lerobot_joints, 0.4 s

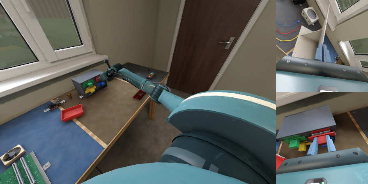R joints 57 32 -39 66 -130 48 2, 739 -265 111, 80 23 -55, 27 -96 -1, 27. L joints 72 131 -27 111 -70 81 56, 245 545 437, 71 27 -65, 66 -56 50, 2. Torso joints 323. Base. Head -42 38. Camera 94 -57 463, 59 -52 -62, -67 -75 0
{"right_j1.pos": 57.3, "right_j2.pos": 31.8, "right_j3.pos": -39.3, "right_j4.pos": 66.0, "right_j5.pos": -129.9, "right_j6.pos": 47.6, "right_j7.pos": 1.7, "right_grip.pos": 24, "left_j1.pos": 71.5, "left_j2.pos": 131.3, "left_j3.pos": -26.9, "left_j4.pos": 110.6, "left_j5.pos": -69.6, "left_j6.pos": 80.5, "left_j7.pos": 56.1, "left_grip.pos": 2, "t1.pos": 322.9, "forward.pos": 0.0, "left.pos": 0.0, "turn_left.pos": 0.0, "pan.pos": -41.8, "tilt.pos": 38.1}

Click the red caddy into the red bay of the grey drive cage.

{"right_j1.pos": 59.8, "right_j2.pos": 28.4, "right_j3.pos": -39.8, "right_j4.pos": 59.0, "right_j5.pos": -129.0, "right_j6.pos": 44.8, "right_j7.pos": -1.7, "right_grip.pos": 1, "left_j1.pos": 71.2, "left_j2.pos": 131.0, "left_j3.pos": -26.8, "left_j4.pos": 110.4, "left_j5.pos": -69.7, "left_j6.pos": 80.3, "left_j7.pos": 56.4, "left_grip.pos": 0, "t1.pos": 323.0, "forward.pos": -0.3, "left.pos": 0.0, "turn_left.pos": 0.0, "pan.pos": -41.8, "tilt.pos": 38.1}
